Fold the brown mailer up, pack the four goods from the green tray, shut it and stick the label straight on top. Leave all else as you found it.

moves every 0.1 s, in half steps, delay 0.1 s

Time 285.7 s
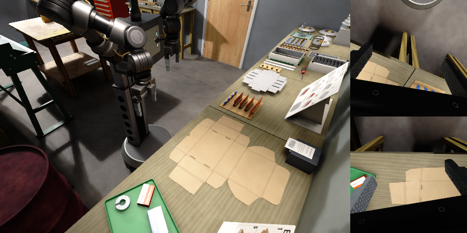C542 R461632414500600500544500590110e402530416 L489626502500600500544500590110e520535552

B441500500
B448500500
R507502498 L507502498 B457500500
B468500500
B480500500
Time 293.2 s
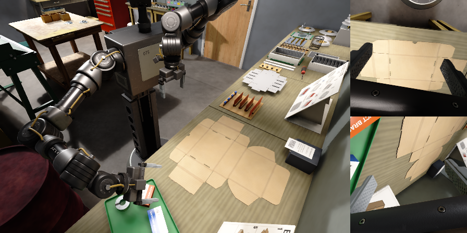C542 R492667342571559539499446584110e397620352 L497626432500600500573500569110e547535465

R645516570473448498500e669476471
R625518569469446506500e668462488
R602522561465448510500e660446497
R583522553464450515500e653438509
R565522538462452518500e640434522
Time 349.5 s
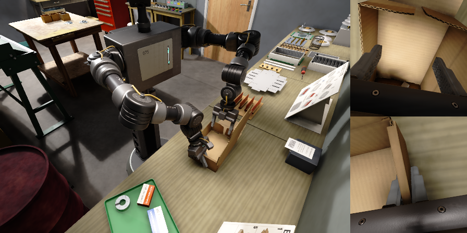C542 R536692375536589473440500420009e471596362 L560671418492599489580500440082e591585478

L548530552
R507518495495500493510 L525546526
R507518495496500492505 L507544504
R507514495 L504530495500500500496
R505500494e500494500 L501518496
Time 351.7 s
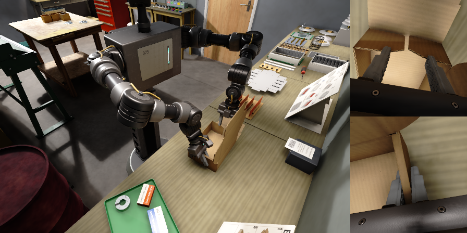C542 R537690375539587471440500420010e470595362 L566678425493599487580498440056e596590485

R509550492490502487500
R510546490
hold
hold
hold
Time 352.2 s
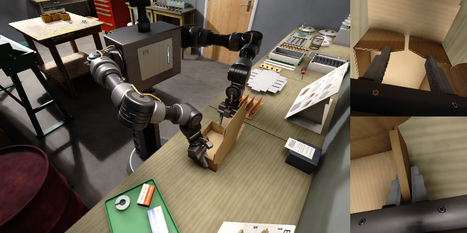C542 R537691375539588471440500420010e470596362 L566678425493599487580498440056e596590485

hold
R510546490489502485492
hold
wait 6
R507530495495500493513
R504514498500498497515
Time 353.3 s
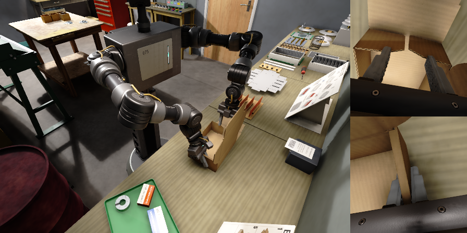C542 R537691375539588471440500420009e470596362 L566678425493599487580498440056e596590485

R504494498500498497500
R504476498498500496500
R504474495
hold
hold
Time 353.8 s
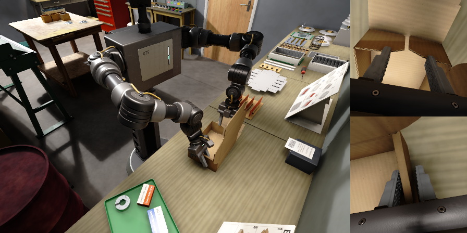C542 R537687375538588472441500420024e470593362 L566678425493599488580498440056e596590485

hold
hold
hold
hold
R497512503505500504496
R492522506506500508484e505504504
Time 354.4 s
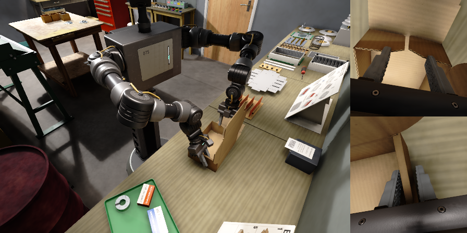C542 R537688375538588472441500420024e469594362 L566678425493599488580498440056e596590485

R492520506
R497510503
hold
R500510503 L499514502
R500526503 L499486504503504503500
R500540503 L500458513503512503487e499460507
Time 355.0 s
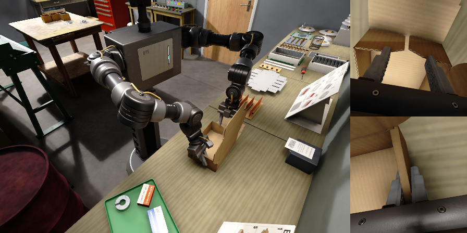C542 R536690376536589473440500420010e470594362 L566678425492599488579499439056e596590485

R499540502 L517456532503536500500e508456525
R498530499 L539476553502560494479
L555504569504578493500
L561510571501582493488
L561512571501584493500
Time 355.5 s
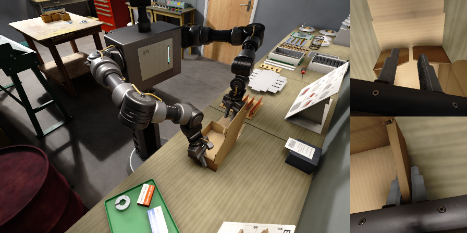C542 R535692376534590474440500420010e471595362 L574673438492599494544498410019e600583495

R501524498 L559512570501582493490
L561514568502584491500e513484550
L559520567502584491492
L554532560502584491500
L545548550501582493500
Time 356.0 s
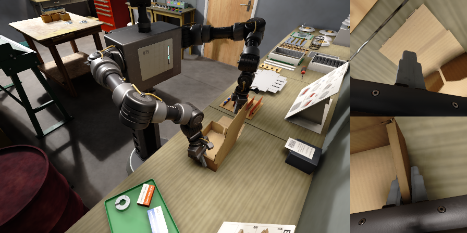C542 R535692376534590474440500420009e471595362 L587676454496600498479497402000e604581508

L532564534502574494500
L521570522502562494500
L509550508501538496500
L504526501
L503506497
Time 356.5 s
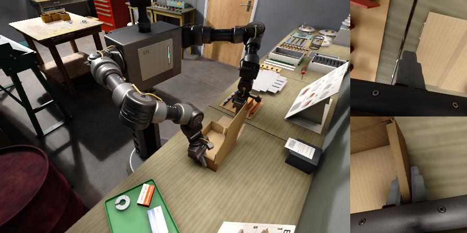C542 R535692376534590474440500420009e471595362 L591688459500600500441500420000e605587509

hold
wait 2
L501522496
L499540494500502500500
L499548494
L499538492e497518485
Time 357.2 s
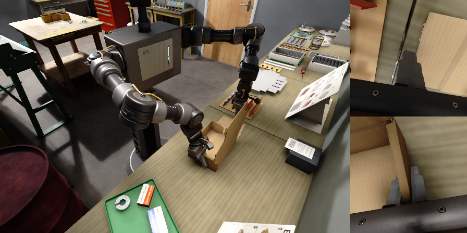C542 R535692376534590474440500420009e471595362 L591693459500600500440500420000e605591508

L494522485
L490512481
hold
hold
L493508486499500502500
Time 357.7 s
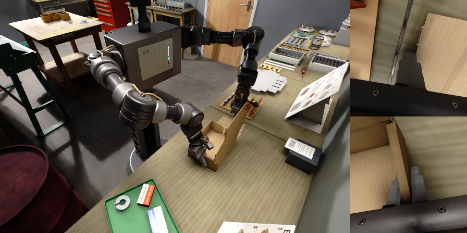C542 R535692376534590474440499420009e471595362 L590695458501600501440501420000e604591505

L493506486
L493504486
R501524498 L493500484
L493496484
L493490484
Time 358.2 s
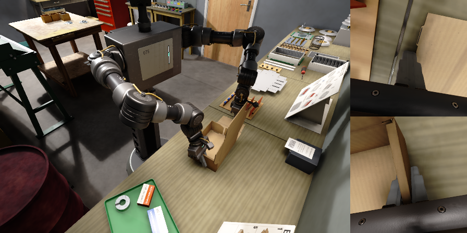C542 R535692376534590474440500420009e471595362 L590695458501600501440502420000e604591504

R501524498 L493480484
L491474482
L488464480
L485458474
L480452468
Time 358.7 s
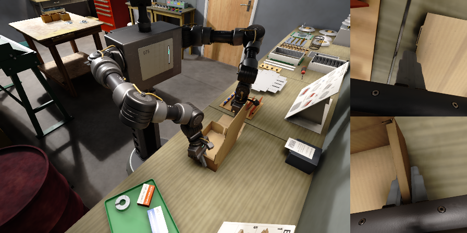C542 R535692376534590474440499420009e471595362 L590690457501600502440502420000e604587504

L473454460
L467460449
L462470443
L457484439
L462496445e480492452
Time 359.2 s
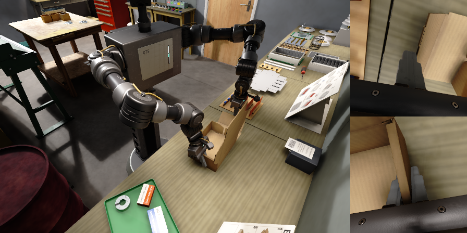C542 R535692376534590474440500420009e471595362 L584680449501600501440501420000e601582497

L472500459
L486500476499500502500
L512496510496500505500
L537496543493500505500
L556508570492500506500
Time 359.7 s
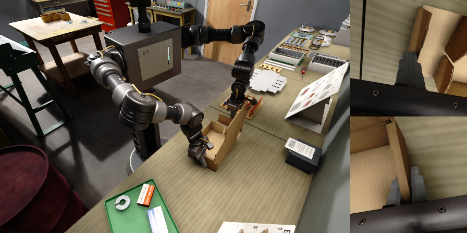C542 R535692376534590475440500420009e471595362 L580679445499600499440499420000e601581498

L561528574492500506500
L548556558491500508500
L529572534488500508500
L513574513491500508500
L503560500493500505500
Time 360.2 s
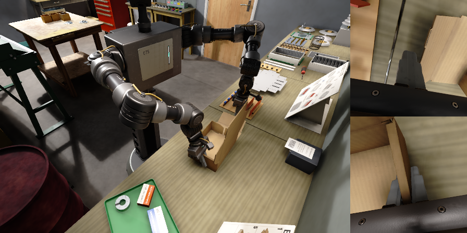C542 R535692376534590475440500420009e471595362 L590688458493599491441489420000e607590516

L499538494
hold
hold
hold
hold
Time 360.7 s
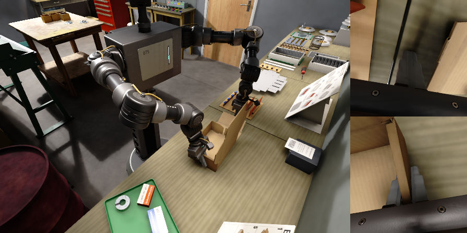C542 R535692376534590475440500420009e471595362 L590694458492599489441486421000e607593516

L484500472490500510500e502502504
L465498448478498518500e505512512
L454496433471498523500
L454494436469500521500
L466484446473498514500
L479474459477496502500
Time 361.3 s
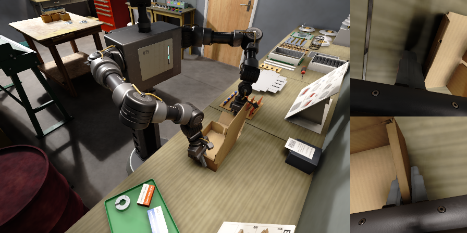C542 R535692376534591475440500420009e471595362 L582693447479594472444465425000e607598519

L491454467480492489500
L494442469482488480520
R501524498498498496500 L494436464483488476500
L490440458489486473540
L485448449491488470540e489458429
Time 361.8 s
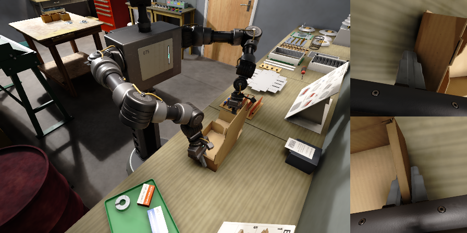C542 R535692376534591474440500420009e471595362 L579680440495590456445461426000e607593520

L477460440494488466540e479458397
L470480429495490468540e466466371
L463500423497490469532e452482354
L461516424502494476500e444492358
L462530433508496484497e439502369
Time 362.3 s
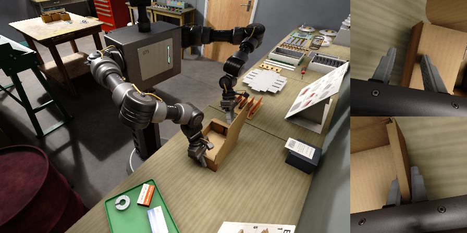C542 R535692376534591474440500420009e471595362 L572675427518587453443471423051e600586493

L474546456517498486500
L489560478525500482484
L503562497531500479500
L506558502528500479490
L512542507518500484489
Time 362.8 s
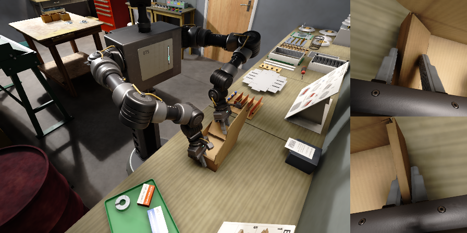C542 R535692376534591474440500420009e471596362 L568685421531590468441492420030e586589471

L513530506508500491490
L513520506503500497490
L510516503500500500488
hold
hold
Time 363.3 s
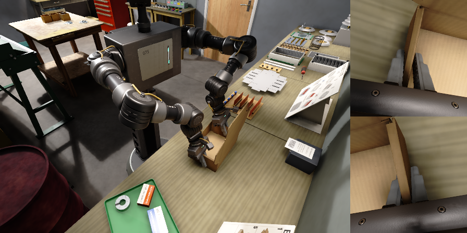C542 R535692376534591474440500420009e471596362 L569688422537589472440500420013e585591469

L507518495500500500495
L508528494500500497500
L508544494498500496500
L508556491497500495500
L510552490494498492500
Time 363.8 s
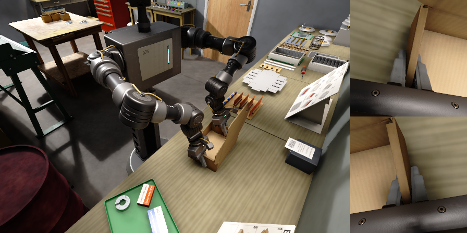C542 R535692376534591474440500420009e471596362 L570690422539588472440500420010e584593468

L513546487490500490500
L513542487490500487500
L513540487490500490500
L510534490497500497500e494518495
L506528492502500504500
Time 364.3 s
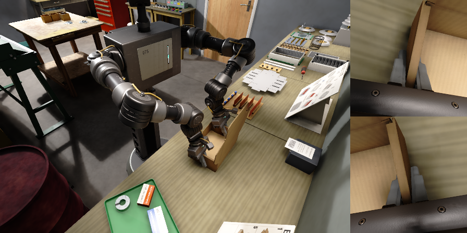C542 R535692376534591474440500420009e471596362 L570691422539588471441500420010e585594468

L506524492502500504500
hold
hold
hold
R501518498500498497500 L508516491498500499500
R500512500500498500521 L506514492500500500521
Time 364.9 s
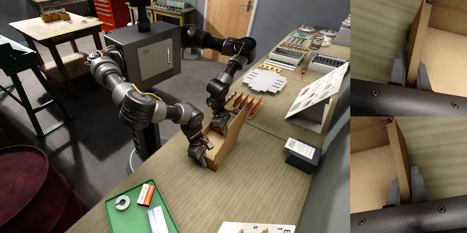C542 R535692376534591475440500420010e471596362 L569692423535590474440500420010e585593469

L506512492
hold
L505512494
L505512494498498499500
hold
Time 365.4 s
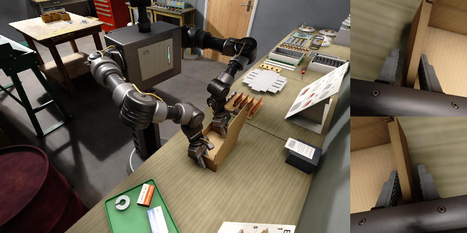C542 R535692377533591476441500420030e471595362 L569692422534591474440500420031e585593469

R501504498 L507504495
R501472498 L507472495
R501430496 L505434497
R495388493500500497500e479414493 L503398500
R482376490503504500507 L501386506498496499496
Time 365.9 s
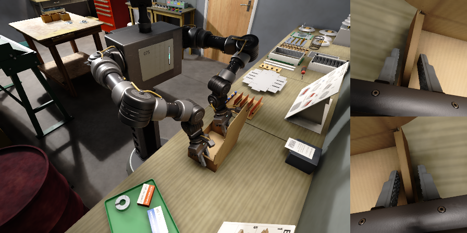C542 R535682376534591475441500419030e469587362 L570682421534590474440500420031e586585470

R444402467508514506500 L502394517497478510500e507412532
R409442438514524511513 L506412528494458523491e511412546
R388480410517530514500 L509442536492442535500e523436558
R388498397520530514507 L508466540491436539496e535466568
R396506391519530515500 L506480544491432542500
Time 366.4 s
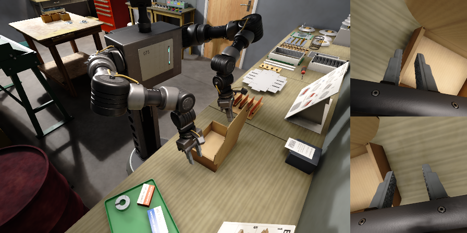C542 R516668361523595480428503431050e450576354 L571664427525594479470487406018e590568481

R405510385519530515506 L507482548491432542495
R415510383517530514500 L509482546490432541500
R417512377517528514506 L508482543490432541497
R420514374517528514500e469508493 L505482541490432541500
R421516375517528514505 L507482539491432542500
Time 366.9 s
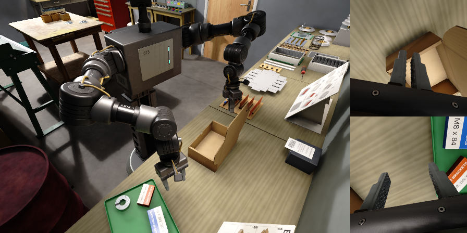C542 R496670334508599491413503450062e434579349 L573659438504598479530478407009e600571501

R426520379515526513500 L510478542490432544500
R434530394512524510500 L514474540489434545491e528520614
R458548429508516506500 L523462535485442550500
R478562464 L531452528482452553500
R495550491 L540442517478472552500
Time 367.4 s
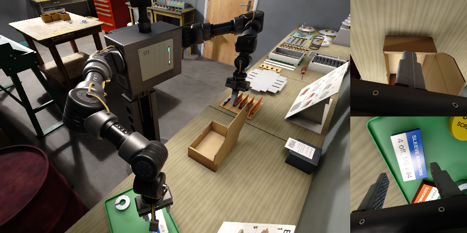C542 R483679313501600501406501465067e438586349 L577651446481592465577492436000e606576529

R500522500499500502500 L543442507476490542500
L533458501481500526500
L516480500
hold
hold
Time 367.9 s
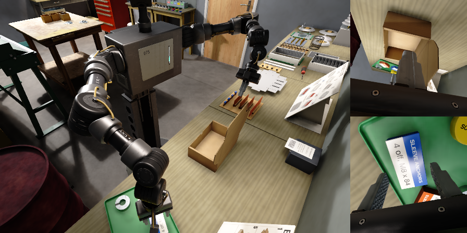C542 R483682313500600500406500465067e439588349 L583643447465582454580500440000e606581542

hold
hold
hold
R500498503 L497500503
R499496504 L496500505
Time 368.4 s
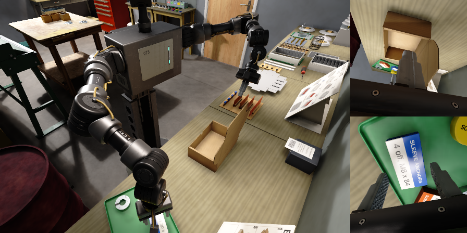C542 R483682313500600500406500465067e439588349 L583643447465582454580500440000e606581542

hold
R499498502
hold
hold
R500530497
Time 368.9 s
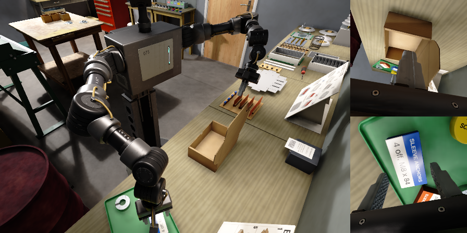C542 R483681313500600500406500465067e438588349 L582643448465582454580500440000e606581543

R498556496
R498570496
R501560498500500500485
R502536501
hold
